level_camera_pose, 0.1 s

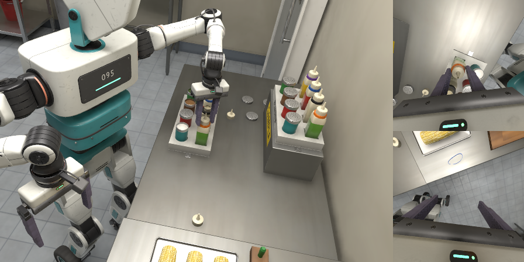R -248 723 451, 0 100 0, -60 0 -80, 128. L 119 788 964, 0 100 0, -93 0 -37, 47. Base. Camera 1780, 7 66 75, 99 -11 0
R438681363500600500440500420128 L530697491500600500407500463047 B500500500

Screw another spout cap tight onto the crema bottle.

L530696491500600500407500463047
